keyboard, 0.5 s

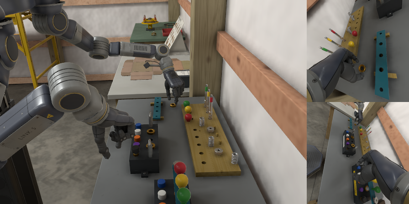R -115 385 556, 0 100 0, 48 0 88, 17, tips 15 24 124, 15 69 125, 7 43 74, -10 40 66, -21 39 59. L 69 563 1203, 0 100 -1, -50 0 87, 25, tips 15 -19 124, 15 -74 126, 7 -43 74, -10 -40 66, -21 -39 60. Base. Camera 598, -2 43 90, 100 4 0

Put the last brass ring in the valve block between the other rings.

L> d3 f17 w1 i1 x8 thumb 0 -4 0 index 0 7 0
